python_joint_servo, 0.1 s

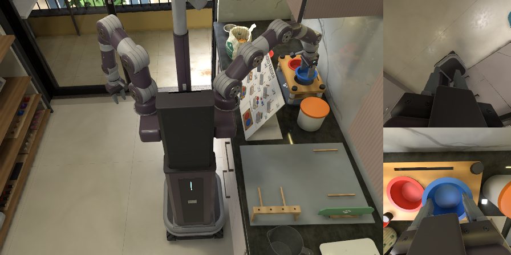R joints 60 45 11 66 -3 50 22, 319 -659 166, 2 -12 -99, -99 -17 0, 71. L joints 45 4 41 119 1 15 -6, 242 365 110, 0 0 -100, 64 -77 0, 36. Torso joints 767. Base. Camera -948 -27 1260, 64 1 -77, -4 -100 -4
right.servo_j([1.050, 0.794, 0.200, 1.159, -0.056, 0.876, 0.382])
right.gripper.move(0.071)
left.servo_j([0.777, 0.068, 0.721, 2.085, 0.013, 0.265, -0.097])
left.gripper.move(0.036)
torso.move(0.767)
base.move(0.000, 0.000, 0.000)

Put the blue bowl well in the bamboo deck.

right.servo_j([1.045, 0.798, 0.212, 1.165, -0.071, 0.847, 0.397])
right.gripper.move(0.078)
